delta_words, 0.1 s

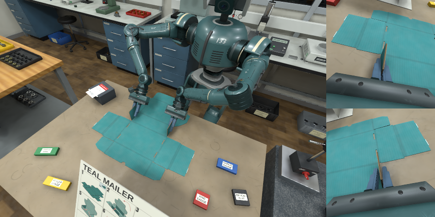R -149 692 590, -30 74 -60, -89 0 45, 12. L 58 690 485, -31 72 -62, -89 1 46, 2. Base. Camera 719, 2 74 68, 100 -3 0

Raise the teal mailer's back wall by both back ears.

R left 2 up 12 near 6 tipaway 0 close 3 L left 3 up 7 near 7 tipaway 11 tipright 6 close 2 B500500500
